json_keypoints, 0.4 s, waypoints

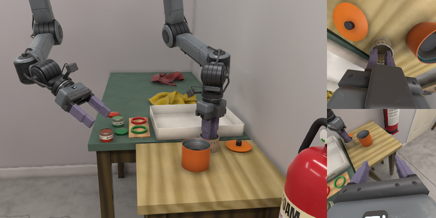R 356 7 156, 39 74 -54, 88 -47 0, 74. L 286 366 53, 0 0 -100, 50 -86 0, 24. Base. Camera 1159 114 464, -94 10 -34, 10 99 1
{"right": {"points": [309.3, -82.4, 221.6, 315.0, 28.5, 156.4, 397.8, -15.5, 156.2]}, "left": {"points": [286.6, 365.7, 173.1, 297.4, 346.7, 53.1, 275.3, 384.8, 53.1]}, "base": [0.0, 0.0, 0.000]}

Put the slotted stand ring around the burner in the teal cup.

{"left": {"points": [286.5, 365.7, 173.4, 301.6, 339.7, 53.4, 271.4, 391.6, 53.3]}, "base": [0.0, -0.1, 0.000]}
